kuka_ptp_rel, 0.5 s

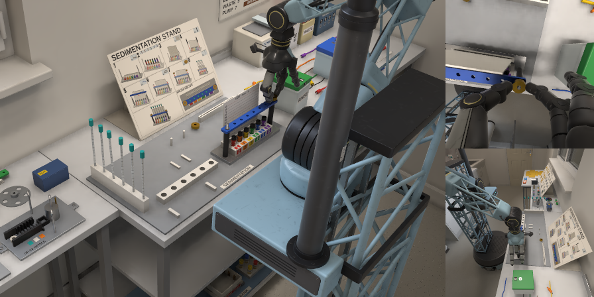R joints 91 54 61 112 -60 55 86, 484 -439 935, 0 0 -100, 10 -99 0, 25, tips 0 -26 176, 30 96 176, 0 22 178, -30 108 170. Torso joints 542. Camera -419 969 1952, 49 -63 -60, -76 -65 6

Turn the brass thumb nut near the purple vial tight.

PTP_REL {A1 2.28, A2 4.17, A3 4.85, A4 -0.10, A5 -4.51, A6 4.52, A7 -31.77}
GRIP(30.2)
SET_thumb({thumb_x 0.0, thumb_y -3.2, thumb_z 0.2})
SET_middle({middle_x 0.0, middle_y 3.5, middle_z -0.8})
